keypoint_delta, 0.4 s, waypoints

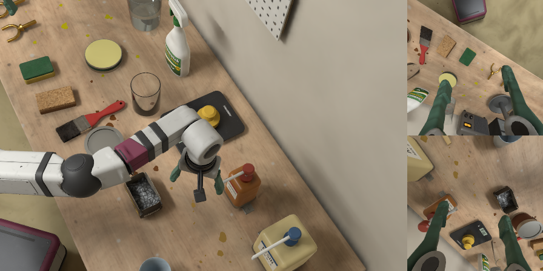R 61 1076 463, 0 100 0, -96 0 26, 100. L -488 987 917, 0 100 0, -97 0 26, 100. Camera 1293, 6 87 48, 100 -7 0

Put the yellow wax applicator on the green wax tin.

R494463540543477532538517456 L500500500
